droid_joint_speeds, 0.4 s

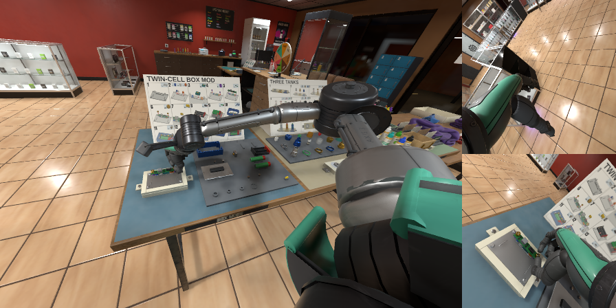R joints 121 58 -120 118 56 -59 75, 534 -194 36, 5 1 -100, 100 -4 5, 4, tips 18 33 106, 19 60 108, 7 44 73, -10 40 65, -21 40 58. L joints 109 68 -61 106 69 -112 58, 477 360 298, 0 0 -100, -85 -53 0, 96, tips 15 12 123, 21 -106 124, 4 -106 125, -13 -107 122, -28 -104 102. Torso joints 233. Base. Head -40 30. Camera 130 -58 400, 59 -56 -59, -64 -76 9

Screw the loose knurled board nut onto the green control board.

[0.00, 0.00, 0.00, 0.00, 0.00, 0.00, 0.00, 1.00, -0.010, 0.012, -0.003, 0.012, -0.015, -0.002, 0.000, 0.000, 0.000, 0.000, 0.000, 0.000, 0.000, 0.000, 0.000, 0.00, 0.00, 0.00, 0.00, 0.00, 0.00, 0.00, 0.00, 0.000, 0.000, 0.000, 0.000, 0.000, 0.000, 0.000, 0.000, 0.000, 0.000, 0.000, 0.000, 0.000, 0.000, 0.000, 0.000, 0.000, 0.000, 0.000, 0.00, 0.00]
